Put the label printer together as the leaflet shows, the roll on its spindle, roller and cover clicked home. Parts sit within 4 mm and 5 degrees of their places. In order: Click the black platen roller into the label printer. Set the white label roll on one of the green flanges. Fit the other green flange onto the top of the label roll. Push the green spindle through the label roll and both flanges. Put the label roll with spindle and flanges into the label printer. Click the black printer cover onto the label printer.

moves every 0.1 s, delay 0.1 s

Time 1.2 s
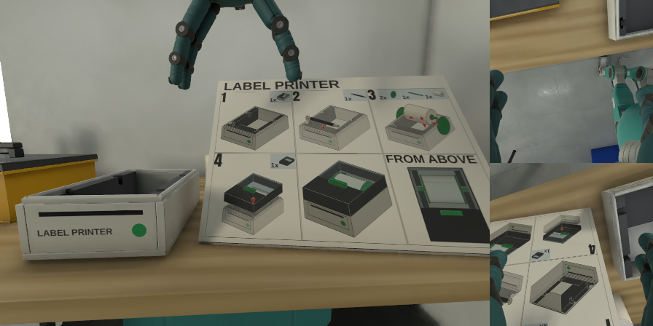C506 R496478314501600500401501516126t500425646i512574647m488574647e565431289 L402453302500600500599500484126t500575645i512426647m488426647e379421236 E510507

hold
E490500
E465502
E432503
E400505
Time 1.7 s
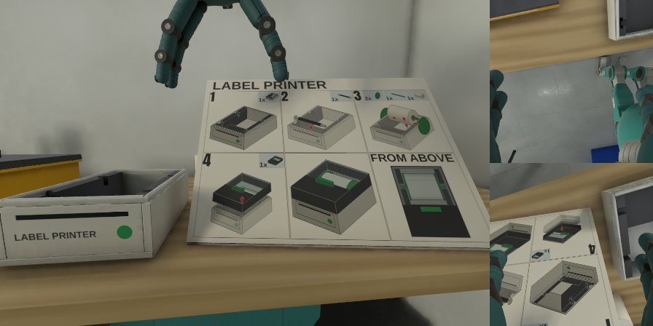C507 R489478313501600500400501509126t500425646i512574647m488574647e560431294 L397453294500600500600500492126t500575645i512426647m488426647e379421226 E505507

E381505
E378505
E393505
E424503
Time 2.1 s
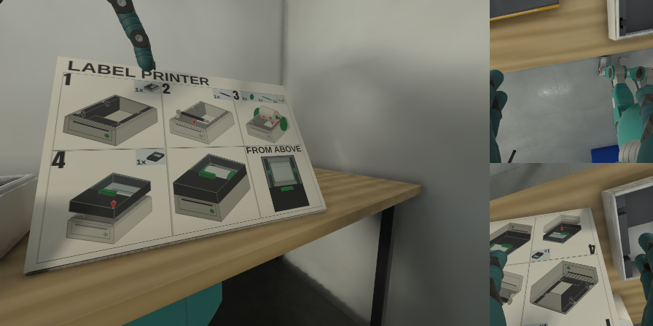C508 R450477298501600500408501460126t500425646i512574647m488574647e522430314 L378452237501600500592500540126t500575645i512426647m488426647e394421169 E477508

hold
hold
hold
hold
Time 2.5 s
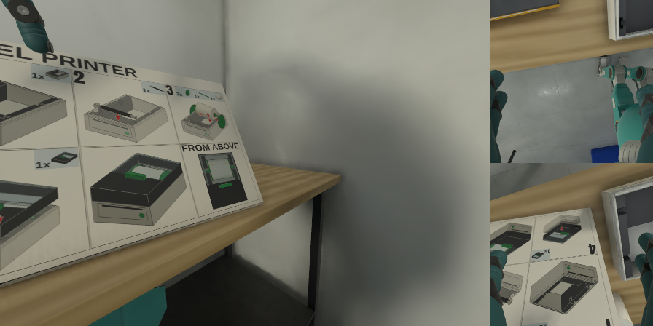C508 R437477286500600501418501443126t500425646i512574647m488574647e504430317 L378452213501600500582500557126t500575645i512426647m488426647e408421149 E466509

hold
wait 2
R500490500
R500479501
R498466504500502501500
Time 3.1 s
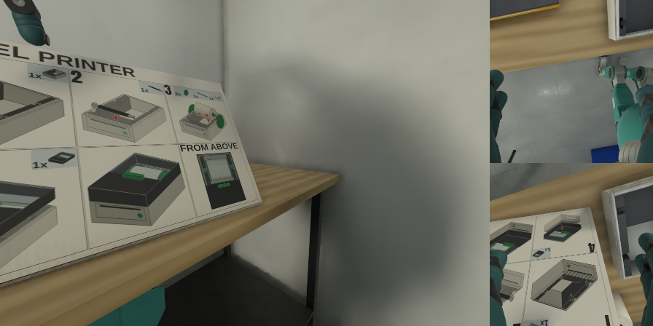C508 R437474286500600501418501443126t500425646i512574647m488574647e504430316 L378452212501600500582500557126t500575645i512426647m488426647e408421149 E466509

R496458510499505502500
R493457519498509503500e503485490
R490461527497513505500e503486491
R488466534497517507500
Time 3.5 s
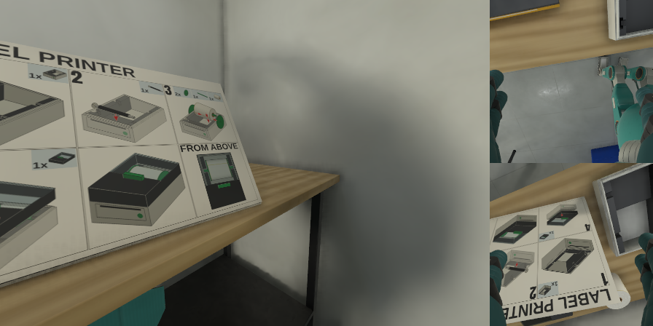C508 R434457292497600498413496451126t500425646i512574647m488574647e504424312 L378452212501600500582500557126t500575645i512426647m488426647e408421149 E466509

R486471538497521508500
R485475541498524510500
R484479542499525511500
R484483543500524511500
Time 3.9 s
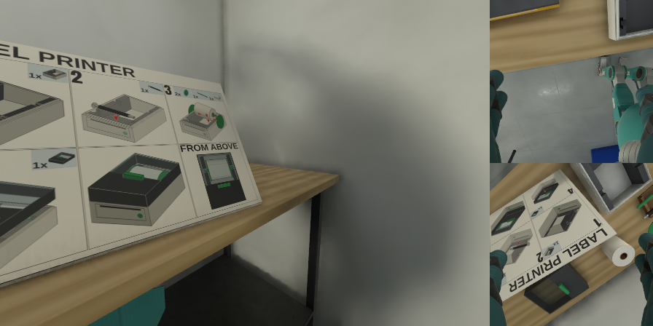C508 R427444309482598497403482482126t500425646i512574647m488574647e504421310 L378452212501600500582500557126t500575645i512426647m488426647e408421149 E466509

R485486541500522510500
R487491533501517508500
R491495522501512505500
R495498511501506502500
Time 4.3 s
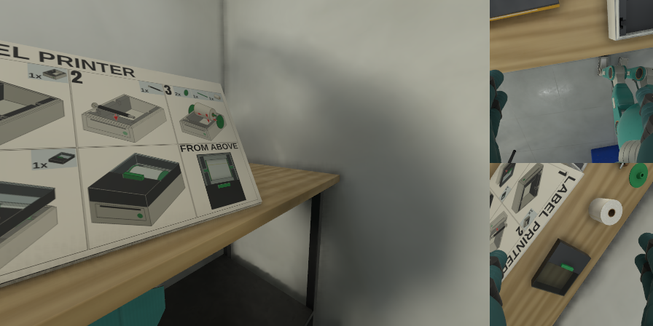C508 R421439324470595504405470511126t500425646i512574647m488574647e502421308 L378452212501600500582500557126t500575645i512426647m488426647e408421149 E466509

hold
hold
hold
L493499503503500503500
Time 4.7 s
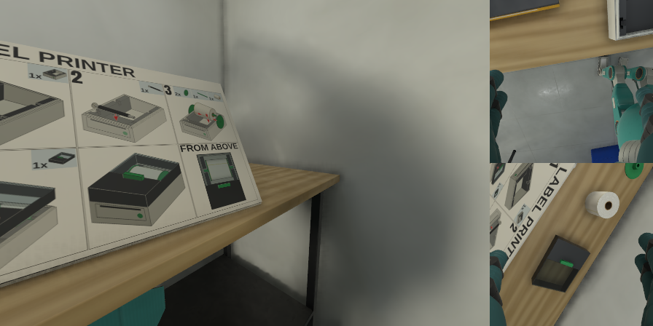C508 R420439326469595505406469514126t500425646i512574647m488574647e500421307 L378452212501600500582500557126t500575645i512426647m488426647e408421149 E466509

L484498506508501506500
L474498511514502510500
L465498515518503514500
L462497515520503516500
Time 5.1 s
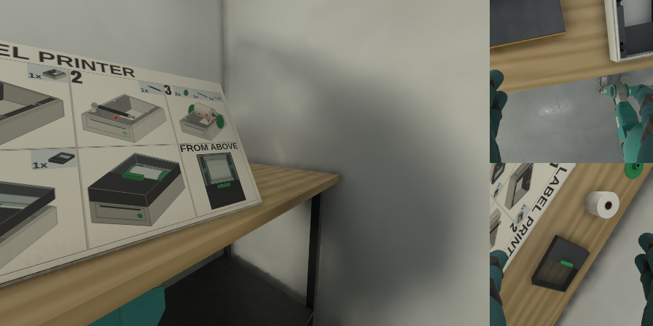C508 R420439326469595505406469514126t500425646i512574647m488574647e501421307 L367451217487597519583501555126t500575645i512426647m488426647e406425145 E466509

L463497514522503516500e499522481
L464498514522503516500e502522480
L464499515522502516500
L462498515522502516500
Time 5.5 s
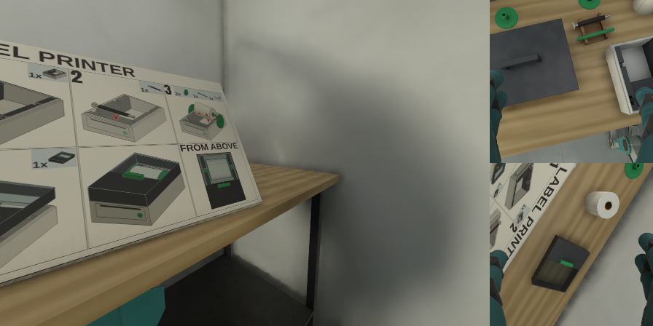C508 R420439326469595505406469514126t500425646i512574647m488574647e501421307 L353450224469583546585503552126t500575645i512426647m488426647e406432139 E466509

L462498515521502515500
L470499513516502511500
L480499508511501507500
L490499504506500504500
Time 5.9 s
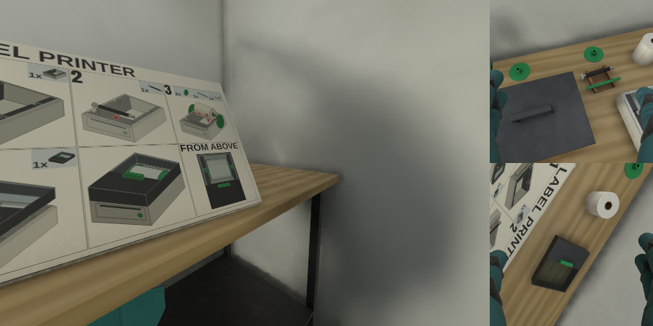C508 R420439326469595505406469514126t500425646i512574647m488574647e501421307 L338449231457561567586505550126t500575645i512426647m488426647e407438135 E466509

hold
hold
hold
E503500
E519500
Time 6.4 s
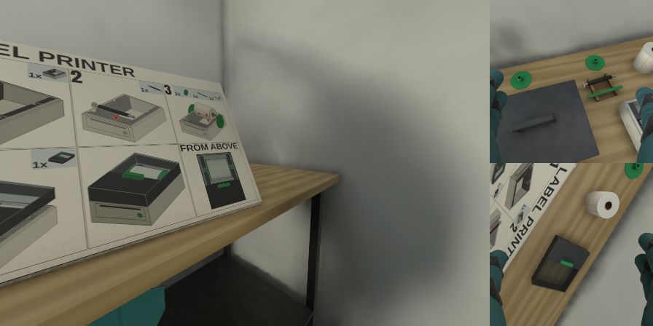C508 R420439326469595505406469514126t500425646i512574647m488574647e500421307 L337448231456558569586506551126t500575645i512426647m488426647e407439134 E466509

E548498
E581497
E606495
E616495
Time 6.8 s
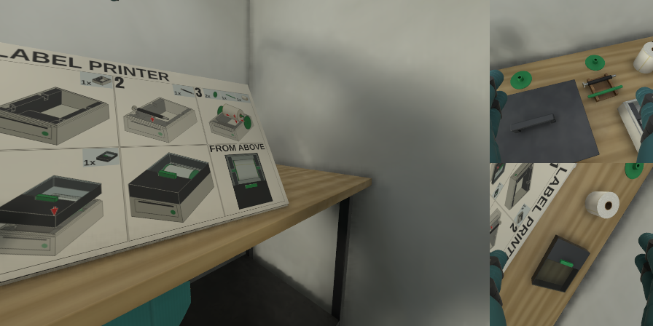C508 R437439338470595510410469529126t500425646i512574647m488574647e514421305 L340448258468558575593506536126t500575645i512426647m488426647e393439151 E475508

E607495
E581497
hold
hold
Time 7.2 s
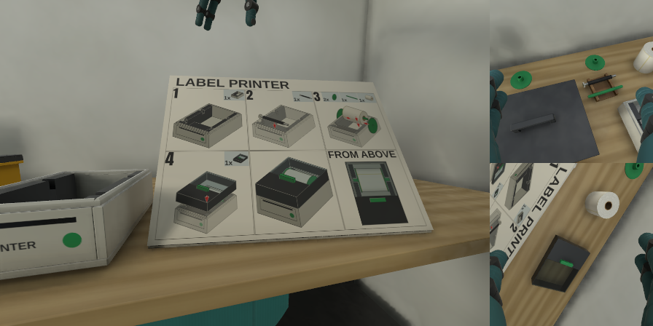C507 R493439354478595522432469566126t500425646i512574647m488574647e547422291 L370449326504558582599506491126t500575645i512426647m488426647e370439207 E502507

hold
hold
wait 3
B500501499
B499503496
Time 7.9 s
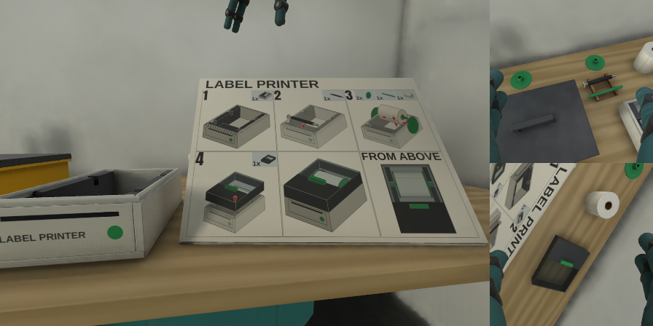C507 R503439355480595524437469571126t500425646i512574647m488574647e552422288 L378449336510558581598506483126t500575645i512426647m488426647e369439216 E506507

B498508491
B498513486
L498501500 B497517481
B496521477
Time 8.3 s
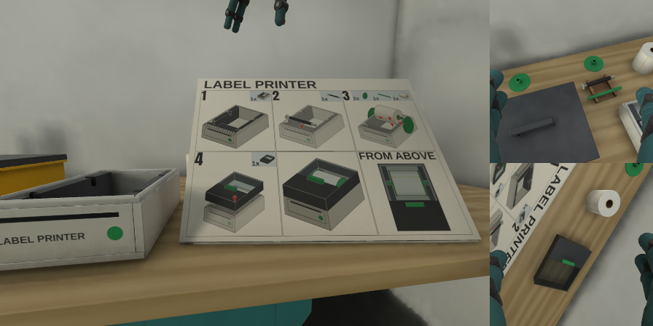C507 R503439355480595524437468571126t500425646i512574647m488574647e551422288 L378449335510558581598506484126t500575645i512426647m488426647e369439216 E506507

B496525472
B495528468
B495531465
B494533463
